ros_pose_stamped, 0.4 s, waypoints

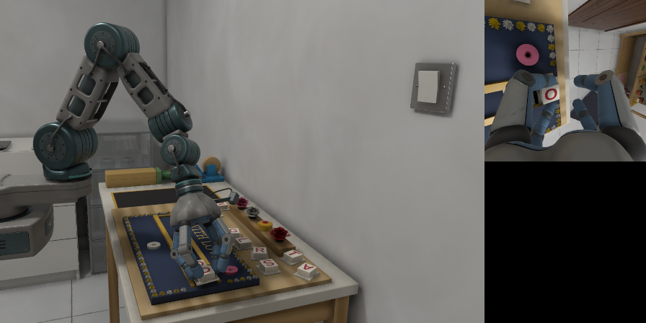R 495 -315 72, 10 -50 -86, -72 -64 29, 51, tips 0 -36 158, 34 0 157, 0 34 157, -38 0 157. Camera 271 -1071 484, 36 91 -22, 93 -36 3
pose: {position: {x: 0.4952, y: -0.3147, z: 0.0722}, orientation: {x: 0.893, y: -0.364, z: 0.148, w: 0.221}}
gripper: {position: 0.0515}
thumb: {thumb_x: 0.0000, thumb_y: -0.0360, thumb_z: 0.1577}
index: {index_x: 0.0345, index_y: 0.0000, index_z: 0.1572}
middle: {middle_x: 0.0000, middle_y: 0.0344, middle_z: 0.1571}
ring: {ring_x: -0.0377, ring_y: 0.0000, ring_z: 0.1575}

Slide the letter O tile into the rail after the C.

pose: {position: {x: 0.4930, y: -0.3146, z: 0.0668}, orientation: {x: 0.892, y: -0.366, z: 0.148, w: 0.221}}
gripper: {position: 0.0497}
thumb: {thumb_x: 0.0000, thumb_y: -0.0340, thumb_z: 0.1573}
index: {index_x: 0.0340, index_y: 0.0000, index_z: 0.1570}
middle: {middle_x: 0.0000, middle_y: 0.0338, middle_z: 0.1571}
ring: {ring_x: -0.0352, ring_y: -0.0005, ring_z: 0.1571}
